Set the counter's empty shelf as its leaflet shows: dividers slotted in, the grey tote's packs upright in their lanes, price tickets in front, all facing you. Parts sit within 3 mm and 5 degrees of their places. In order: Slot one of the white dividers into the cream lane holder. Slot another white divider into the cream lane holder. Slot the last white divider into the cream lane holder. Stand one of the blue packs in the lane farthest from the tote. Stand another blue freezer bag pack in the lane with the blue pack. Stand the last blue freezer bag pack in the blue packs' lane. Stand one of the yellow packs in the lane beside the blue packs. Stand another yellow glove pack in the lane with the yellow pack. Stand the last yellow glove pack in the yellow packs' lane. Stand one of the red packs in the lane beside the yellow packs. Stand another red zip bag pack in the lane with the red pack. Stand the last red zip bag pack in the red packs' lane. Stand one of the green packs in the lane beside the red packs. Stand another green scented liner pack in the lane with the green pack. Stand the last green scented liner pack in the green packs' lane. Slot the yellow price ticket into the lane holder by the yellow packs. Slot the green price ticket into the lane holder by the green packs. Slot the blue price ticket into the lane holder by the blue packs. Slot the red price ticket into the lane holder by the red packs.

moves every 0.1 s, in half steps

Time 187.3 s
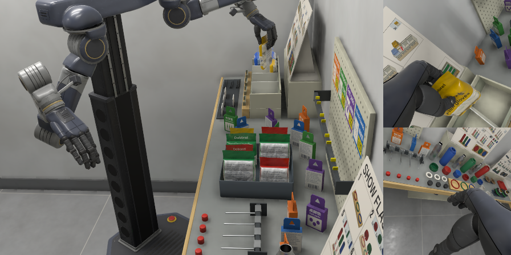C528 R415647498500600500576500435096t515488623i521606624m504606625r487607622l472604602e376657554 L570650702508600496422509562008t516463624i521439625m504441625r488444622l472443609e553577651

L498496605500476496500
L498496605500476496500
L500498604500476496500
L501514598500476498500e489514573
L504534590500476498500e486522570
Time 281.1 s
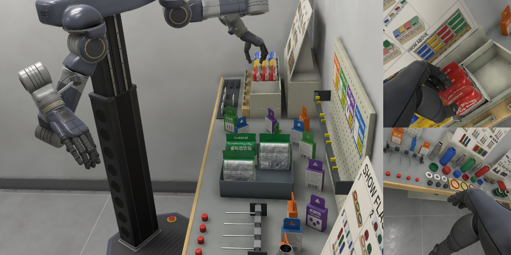C528 R415647498500600500576500435096t515488623i521606624m504606625r487607622l472604602e376657555 L562670717503600499403503523033t515477624i521429625m504429625r487429621l473427610e556593662

L504468500501500506500
hold
hold
L498498502500500500500
L498498502
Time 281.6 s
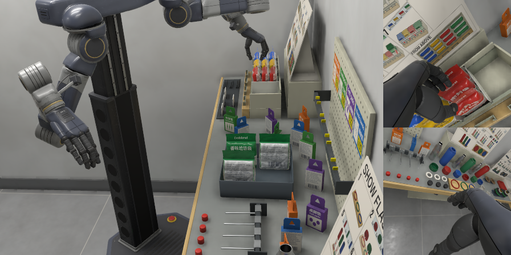C528 R415647498500600500576500435096t515488623i521606624m504606625r487607622l472604602e377657555 L562668717500600499403501522033t515477624i521429625m504429625r487429621l473427610e556591660

hold
hold
L502500474500508500500t500499500r500501500
L505502443500516500500i500499500l500501500
L506502417500522500500t501495499i500501500m500501500e498492432
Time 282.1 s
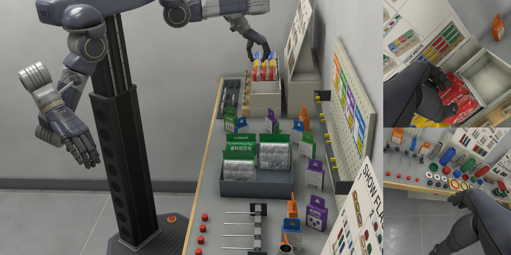C528 R415647498500600500576500435096t515488623i521606624m504606625r487607622l472604602e377657555 L563668711500600499404500528033t515477624i521429625m504429625r487429621l473427610e556591654

L507502401500526500500t500499500i500502500m500502500r500501500e492484420
L508500395500528500500t500497500i500501500m500501500l500501500e486488417
L506502397500528500500t500500501i500502500m500501500r500502500l500501500e480494418
L507502399498528500500t500497500i500501500e476488418
L506502397498528500500t499500500i500502500m500501500l500501500e470486420
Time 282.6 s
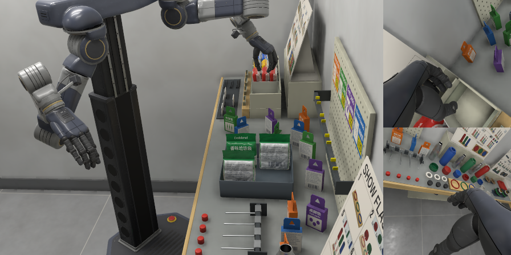C528 R415647498500600500576500435096t515488623i521606624m504606625r487607622l472604602e376657554 L566669679500600500416500555027t515473624i521432625m504431625r487431621l472429610e551588632

L506502397500528500500t500496499e462490415
L502504397500528500500t500501500i500499500m500499500r500501500l500502500e456492418
L496502396498528500500t501496499i500501500m500501500e453486426
L494500396498528500500t500501500e449482432
L488502399500528502500t500497500m500501500e441484431
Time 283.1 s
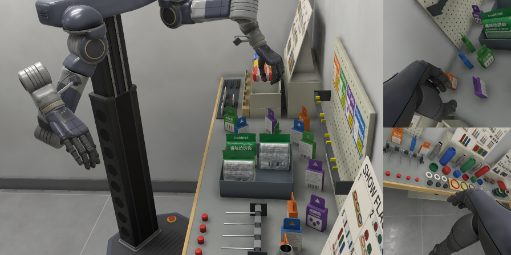C528 R415647498500600500576500435096t515488623i521606624m504606625r487607622l472604602e376657554 L566670649500600500434500575024t515471624i521433625m504432625r487432621l472430610e539584610

L484502399500528500500t500494499i500503500m500501500e438486438
L478502400500528500500t501491498i500504499m500502499e434486444
L474502400500528500500t500504500i500499500m500501500e428486444
L472502400500528502500t500507501e427486451
L468502401500528502500t499508502i500497501e426484459
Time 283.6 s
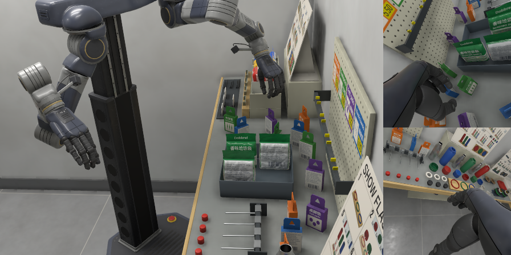C528 R414647498500600500576500435096t515488623i521606624m504606625r487607622l472604602e376657554 L559671621499600501457498590023t515472624i521433625m504433625r487432621l472430610e519580594

L467502403500528500500e426484465
L467502403500528500500e427486471
L467502403500530500500e431488476
L465502403502530500500e434492482
L467500403502528500500e441492488
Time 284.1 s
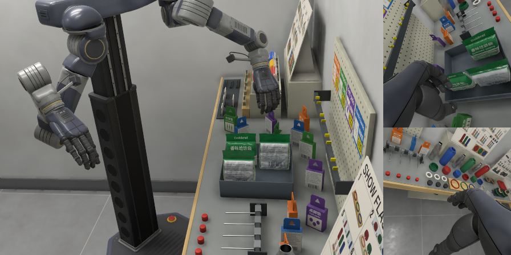C528 R414647498500600500576500435096t515488623i521606624m504606625r487607622l472604602e376657554 L551671595499600503482497598026t515474625i521433626m504433625r487432621l472430610e499577586

L467502405500528500500e445496489
L467502405500528500500e453498492
L465502403500528500500
L467500403500528500500
L467502409500526500500e476508496
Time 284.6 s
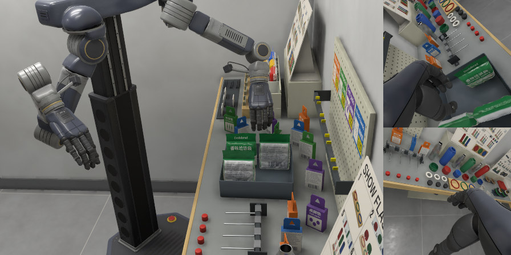C528 R414647498500600500576500435096t515488623i521606624m504606625r487607622l472604602e376657554 L540672564500600505512495599026t515474625i521433626m504433625r487432621l472430610e485577584

L473500426500520500500
L481500448500516500500
L492500475
hold
hold
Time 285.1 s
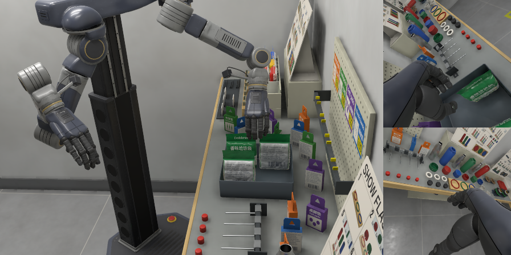C528 R414647498500600500576500435096t515488623i521606624m504606625r487607622l472604602e376657554 L537673554501600505521495598026t515474625i521433626m504433625r487432621l472430610e483579583

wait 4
L500500504
hold
hold
L500498504
hold
Le492514497
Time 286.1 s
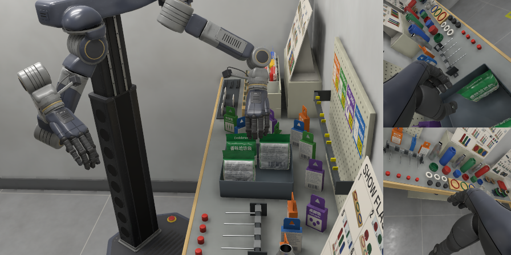C528 R414647498500600500576500435096t515488623i521606624m504606625r487607622l472604602e376657554 L537672554501600505521495598026t515474625i521433626m504433625r487432621l472430610e483579583

Le473552491
Le461578490
Le465584493
Le470588501
Le478588506
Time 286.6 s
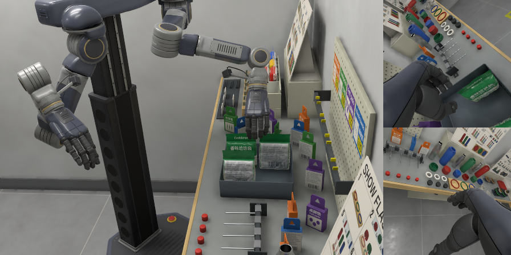C528 R414647498500600500576500435096t515488623i521606624m504606625r487607622l472604602e376657555 L537672554501600505521495598026t515474625i521433626m504433625r487432621l472430610e474598582

Le485588511
Le490588517
Le496588522
Le503586528
Le509580531
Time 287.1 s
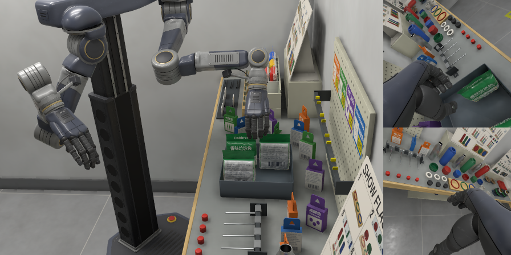C528 R414647498500600500576500435096t515488623i521606624m504606625r487607622l472604602e376657554 L537672554501600505521495598026t515474625i521433626m504433625r487432621l472430610e471622587

Le515576535
Le522572538
Le526568540
Le526558538
hold
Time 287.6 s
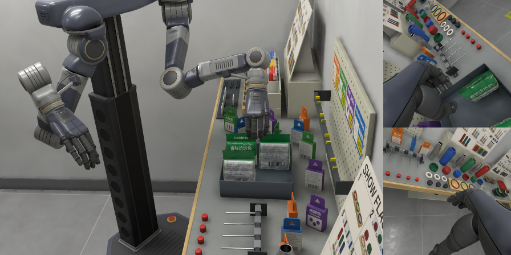C528 R414647498500600500576500435096t515488623i521606624m504606625r487607622l472604602e376657554 L537673555501600505521495598026t515474625i521433626m504433625r487432621l472430610e477642598

Le507510507
hold
hold
hold
L480510498498504500500
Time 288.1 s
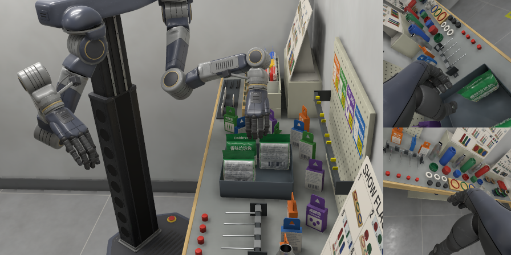C528 R414647498500600500576500435096t515488623i521606624m504606625r487607622l472604602e376657554 L536673554501600505521495598026t515474625i521433626m504433625r487432621l472430610e477643599

L459522494494504501500
L449530491494504501500
L447536491494504501500
L463546495496504500500
L482556500498502500500e484518524
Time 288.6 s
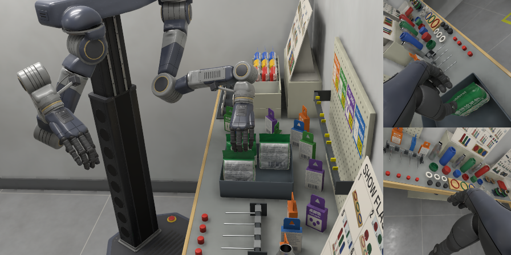C528 R414647498500600500576500435096t515488623i521606624m504606625r487607622l472604602e376657554 L524684552500600501525499597026t515474625i521433626m504433625r487432621l472430610e468650606

L494558501e490514519
L498552502498500500500e496512516
L498544502
L498538502
L500536504
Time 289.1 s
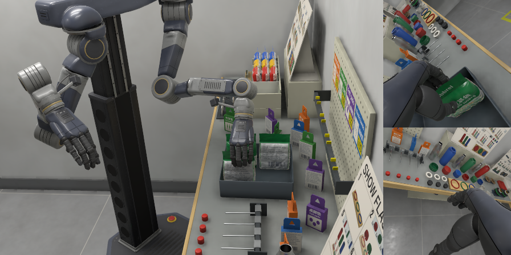C528 R414647498500600500576500435096t515488623i521606624m504606625r487607622l472604602e376657554 L524697551500600500525500597026t515474625i521433626m504433625r487432621l472430610e467653610

L500532504
L500518504
Li500501500
L500500502
Lt500493500i500505500m500504501r500504500l500504500
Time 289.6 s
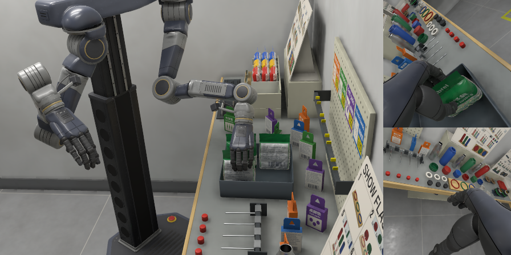C528 R414647498500600500576500435096t515488623i521606624m504606625r487607622l472604602e376657554 L524701551500600500525500597027t515475625i521432626m504433625r487432621l472431610e467654612

Li500506500r500509500l500505500
Li500507500m500505500r500504500l500506500
Lt500492499i500508499m500507499r500505500l500506500
Li500505499m500503499r500506500l500507500
Lt501488497i499507498m500504499
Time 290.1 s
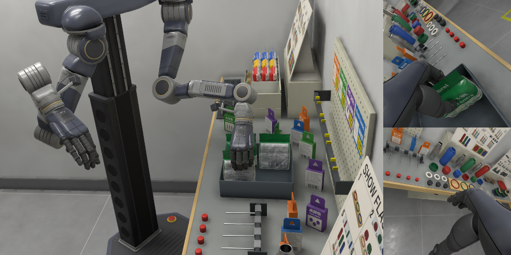C528 R414647498500600500576500435096t515488623i521606624m504606625r487607622l472604602e376657554 L524701551500600500525500597018t515471625i521438626m504439626r487441622l472440610e467654612

Lt502483495i499509497m501505498r500506500l500504500
hold
L500496502
L500480502
L500460504
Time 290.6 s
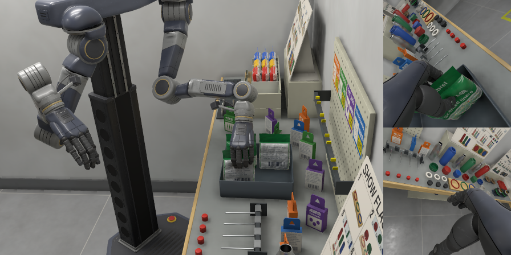C528 R415647498500600500576500435096t515488623i521606624m504606625r487607622l472604602e376657554 L524698551500600500525500597009t516464624i521440625m505441625r487444623l472443610e468654612

L498442502t500490497e496484480
L498430502e498478474
L500418502e503474472
L500410502502500500500e507470467
L500404502506500499500e508466461
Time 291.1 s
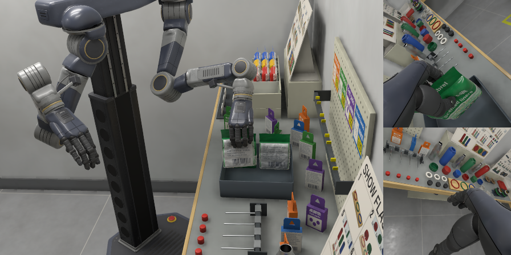C528 R414647498500600500576500435096t515488623i521606624m504606625r487607622l472604602e376657555 L524676551501600501525499597009t516464624i521440625m505441625r487444622l472443610e467648605

L500404502508500499500e512462461
L500420502e511464467
L498442502504500500500t500490497
L500470504
L500490504l500501500
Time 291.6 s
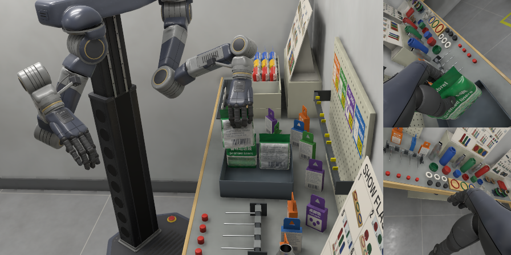C528 R414647497500600500576500435096t515488623i521606624m504606625r487607622l472604602e376657554 L524661551501600505525495597008t516464624i521440625m505441625r487444622l472443610e470640597

hold
hold
hold
hold
hold
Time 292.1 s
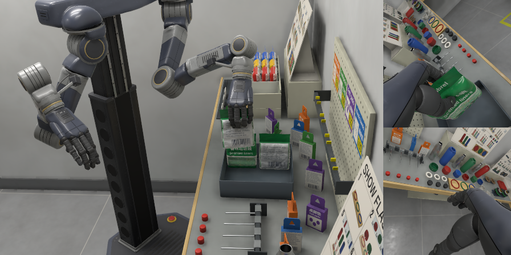C528 R414647498500600500576500435096t515488623i521606624m504606625r487607622l472604602e376657554 L524661551501600505525495597008t516464624i521440625m505441625r487444622l472444610e470640597

L498498502
hold
hold
hold
L511498527498492500500
L525498556498484500500
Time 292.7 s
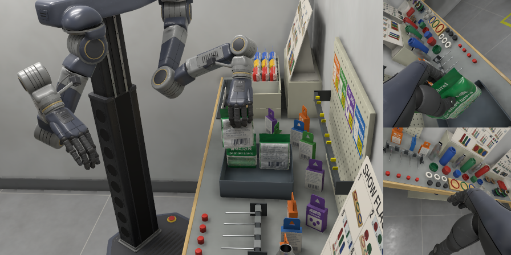C528 R414647497500600500576500435096t515488623i521606624m504606625r487607622l472604602e376657554 L525661553501600504523495597008t516463624i521440625m505441625r487444622l472444610e470641598

L536498579498476500500e505516512
L541498595498472500500e509516511
L544500600498470500500e515516511
L545498598498470498500e521514508
L543498598498470498500e527510506
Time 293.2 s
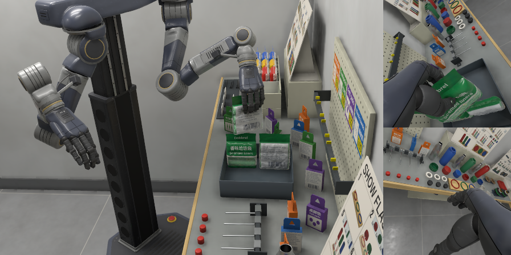C528 R414647498500600500576500435096t515488623i521606624m504606625r487607622l472604602e376657554 L536661578501600502496498600008t516463624i521440625m505441625r487444622l472444610e473646601

L543498598498470500500e535508505
L543498598500470500500e543506504
L543498598500470500500e549504503
L545498598498470500500e553490491
L543498598498470498500e558468476
